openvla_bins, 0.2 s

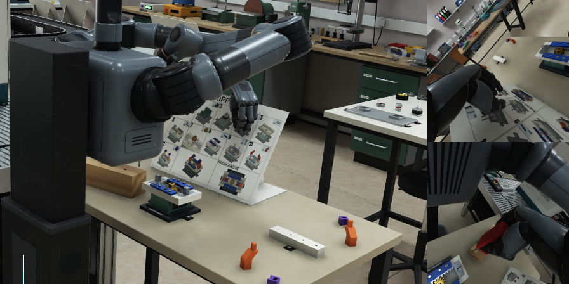R -200 -103 1814, -9 95 29, -96 -16 22, 35, tips 18 20 124, 26 71 124, 6 71 125, -14 43 56. L 78 -49 1971, -8 95 29, -44 -30 85, 19, tips 17 -29 123, 25 -64 125, 6 -64 125, -13 -41 67. Base. Camera 734, 8 -95 -29

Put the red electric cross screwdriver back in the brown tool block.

108 122 152 126 156 135 53 128 128 128 128 128 128 128 128 128 128 128 128 128 128 128 128 128 128 50 128 128 128 128 128 128 128 128 128 128 128 128 128 128 128
